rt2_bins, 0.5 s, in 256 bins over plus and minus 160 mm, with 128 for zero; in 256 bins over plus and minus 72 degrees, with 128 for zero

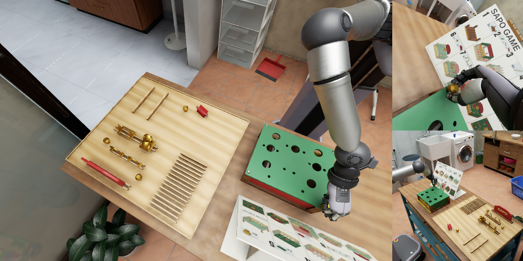R 547 -172 115, -2 1 -100, 98 19 -2, 20, tips 12 23 105, 20 55 106, 5 56 106, -8 34 55. Base. Camera 722 -517 748, -46 -14 -88, -24 97 -3

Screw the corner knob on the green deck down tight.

0 128 127 128 127 128 38 244 129 133 126 128 125 127 128 125 127 128 128 124 128 128 128
